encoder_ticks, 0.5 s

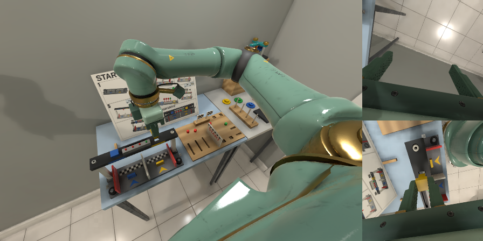R joints 94 36 -77 119 -134 125 138, 417 -127 197, 0 0 -100, -99 17 0, 21. L joints 141 58 -128 105 -102 100 -172, 475 338 249, 0 0 -100, 0 100 0, 110. Torso joints 277. Base. Camera 156 -45 530, 54 -39 -74, -58 -81 0
3120,2462,1167,3403,529,3470,3622,21,3652,2712,590,3244,888,3190,87,110,277,0,0,2048

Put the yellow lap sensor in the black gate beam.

3109,2464,1165,3407,523,3461,3627,0,3652,2712,590,3244,889,3190,87,110,277,0,0,2048
